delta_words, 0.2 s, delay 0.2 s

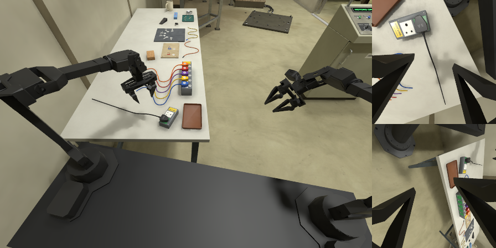R 364 481 483, -65 76 1, -76 -65 4, 66. L -195 505 560, 1 100 2, -78 2 -62, 66. Camera 1500, 0 78 62, 100 0 0

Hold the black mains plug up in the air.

R left 103 up 5 away 23 tipaway 1 ccw 3 tipleft 13 L right 42 down 42 ccw 14
